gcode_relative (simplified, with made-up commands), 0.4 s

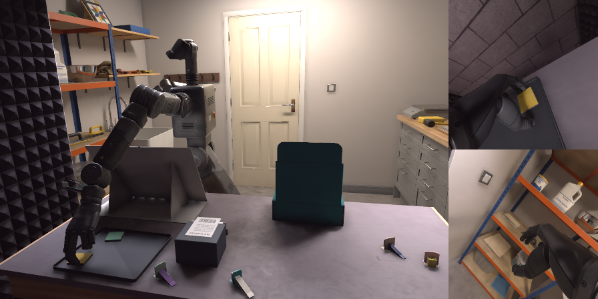R 425 -298 1204, 41 11 -91, 87 24 42, 57, tips 15 10 124, 24 83 126, 7 83 125, -10 40 67, -21 39 59. L 119 852 923, 0 2 -100, 6 -100 -2, 64, tips 15 -7 124, 24 -86 125, 7 -87 125, -10 -40 66, -21 -39 59. Base. Camera -434 1572 1414, 16 -96 -24, -99 -16 -4

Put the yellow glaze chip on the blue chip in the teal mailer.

T1 G91 G1 X0.0 Y0.0 Z0.0 A0.0 B0.0 C0.0 S57.6
T2 G91 G1 X1.4 Y7.2 Z-0.4 A0.0 B0.0 C0.0 S64.4
